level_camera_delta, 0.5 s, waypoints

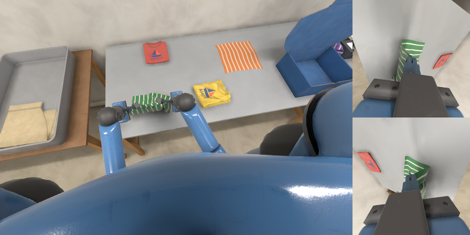R -18 675 393, -24 83 51, 12 55 -83, 2. L -254 678 344, 1 83 56, -20 -54 81, 2. Base. Camera 1594, 0 92 40, 100 0 0

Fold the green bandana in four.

R508538460498500498501 L508538460500500500502 B500500500
